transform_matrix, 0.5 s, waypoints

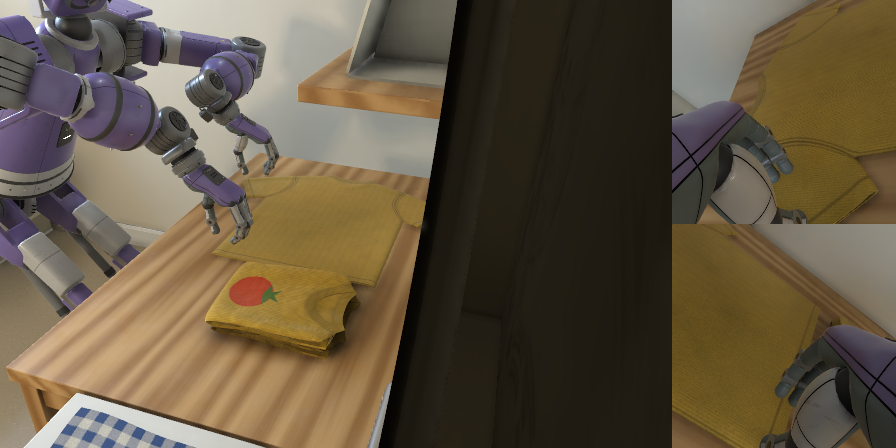R 522 -156 47, 0 0 -100, 100 0 0, 36, tips 15 21 124, 21 72 125, 4 72 125, -12 73 122. L 452 135 47, 0 0 -100, -90 -43 0, 35, tips 15 -22 124, 21 -72 125, 4 -72 126, -12 -73 122. Base. Camera 980 -996 592, -24 84 -49, 96 29 3
right matrix: 0.000 1.000 0.000 0.522 1.000 0.000 0.000 -0.156 0.000 0.000 -1.000 0.047; gripper: 0.036; thumb: 0.015 0.021 0.124; index: 0.021 0.072 0.125; middle: 0.004 0.072 0.125; ring: -0.012 0.073 0.122
left matrix: 0.429 -0.903 0.001 0.452 -0.903 -0.429 -0.001 0.135 0.001 -0.001 -1.000 0.047; gripper: 0.035; thumb: 0.015 -0.022 0.124; index: 0.021 -0.072 0.125; middle: 0.004 -0.072 0.126; ring: -0.012 -0.073 0.122
base: 0.000 0.000 0.000

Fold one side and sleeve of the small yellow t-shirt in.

right matrix: 0.004 1.000 0.027 0.521 1.000 -0.004 -0.001 -0.156 -0.001 0.027 -1.000 0.017; thumb: 0.015 0.022 0.124
left matrix: 0.473 -0.881 0.017 0.445 -0.881 -0.473 0.005 0.136 0.004 -0.017 -1.000 0.016
